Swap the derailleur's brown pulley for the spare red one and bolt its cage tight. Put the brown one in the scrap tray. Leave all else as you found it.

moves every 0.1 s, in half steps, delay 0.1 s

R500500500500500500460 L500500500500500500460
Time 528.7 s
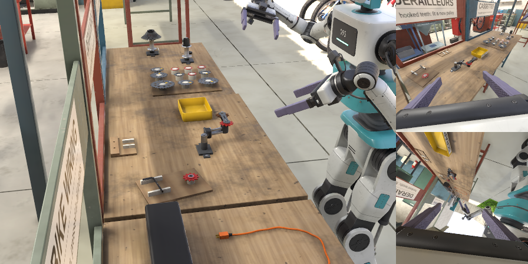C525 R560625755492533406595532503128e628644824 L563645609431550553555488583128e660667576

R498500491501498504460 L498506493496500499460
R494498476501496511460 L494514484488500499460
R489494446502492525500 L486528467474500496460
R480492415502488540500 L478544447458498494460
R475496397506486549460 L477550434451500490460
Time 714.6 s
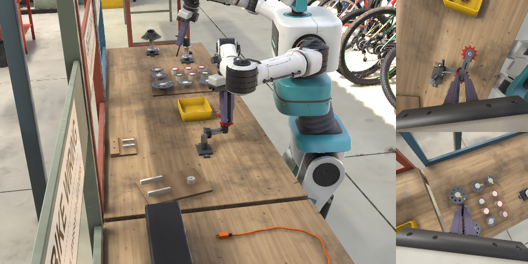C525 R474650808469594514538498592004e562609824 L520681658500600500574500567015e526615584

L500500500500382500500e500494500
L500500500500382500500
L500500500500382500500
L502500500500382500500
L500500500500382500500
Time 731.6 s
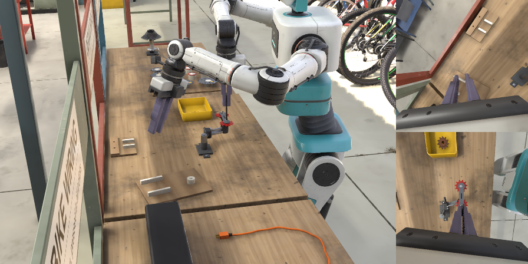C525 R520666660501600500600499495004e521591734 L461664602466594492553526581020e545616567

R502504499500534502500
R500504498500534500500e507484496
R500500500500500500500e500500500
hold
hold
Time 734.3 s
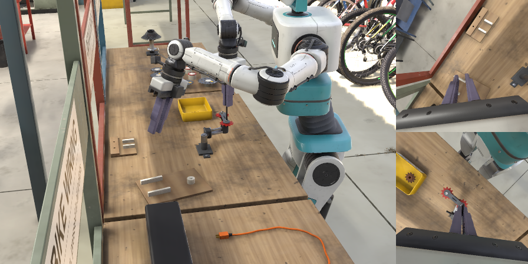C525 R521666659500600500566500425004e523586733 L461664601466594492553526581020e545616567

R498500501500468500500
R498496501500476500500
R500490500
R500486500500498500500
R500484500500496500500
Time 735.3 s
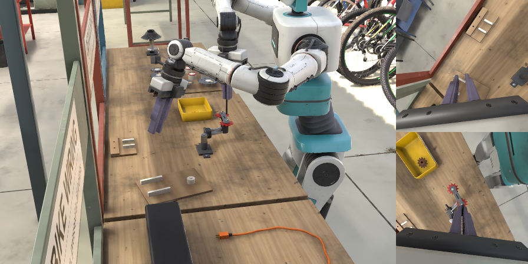C525 R521659661500600500591500458004e522586736 L461664601466594492553526581020e545616567

R496500517502386500500
R496500517502386500500
R496500517500386498500
R496498517500386498500e492516516
R496500517502384500500
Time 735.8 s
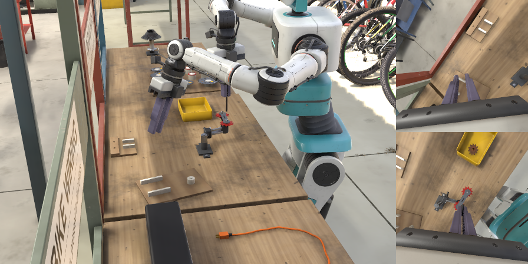C525 R520659665500600500580500560004e519593741 L461664601466594492553526581020e545616567

R496498517500384500500
R496498517500386500500
R494498517500386500500
R496500517502384500500
R496500517502384500500
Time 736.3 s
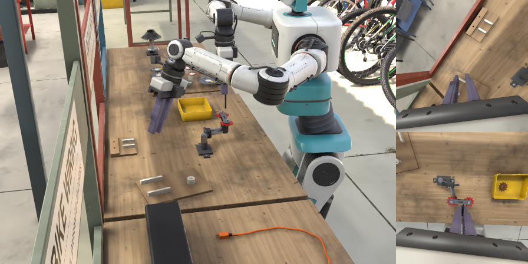C525 R518659670500600500484500599004e517598745 L461664602466594492553526581020e545616567

R496500517502386500500
R496500517500386500500
R496502517500392500500
R497514512500422500500
R499526506502458500500
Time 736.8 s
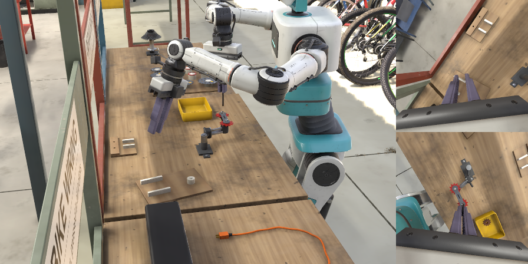C525 R517659675500600500406500534004e515603749 L461664602466594492553526581020e545616567

R500520502502484500500
R500506500500496500500
hold
hold
R500506498
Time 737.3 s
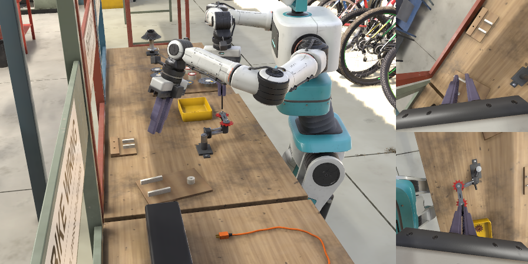C525 R517662676499600500401499515004e515605750 L461664601466594492553526581020e545616567

R500512498
R500514498
R500512500
R500510500
R500506500
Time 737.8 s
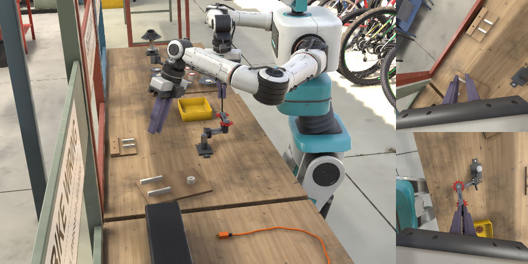C525 R517665676500600500401499515004e515607750 L461664602466594492553526581020e545616567

R500506500498498500500
hold
hold
hold
R498506500500548500500
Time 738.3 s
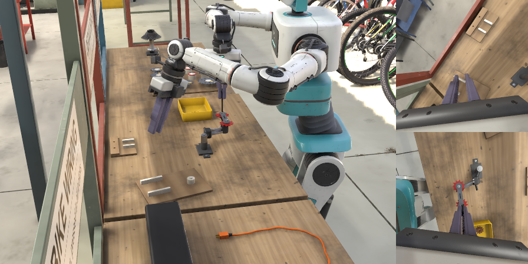C525 R517665676500600500401500514004e515607750 L461664602466594492553526581020e545616567

R496506501500598500500e501488502
R495506503500614500500
R495506503498616500500
R497506503498616500500
R497506503500616500500
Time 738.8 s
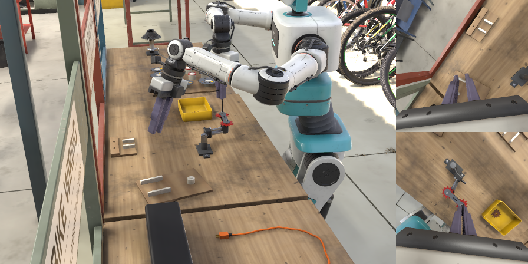C525 R516665676500600500440500580004e515604751 L461664602466594492553526581020e545616567

R499506504500616500500
R501506504498616500500
R501506504498616500500
R501504504498612500500e503482503
R501502502500584500500
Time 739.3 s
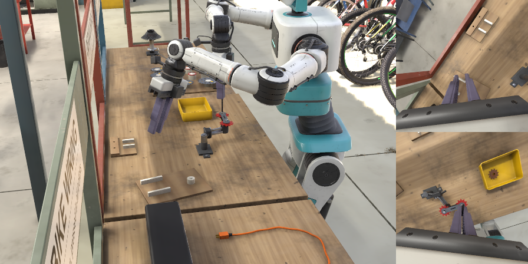C525 R516666678500600500543500590004e515602753 L461664602467594492553526581020e545616567

R502502500500554502500
R502502500500540500500
R502502500498538500500
R500500500500488500500
hold
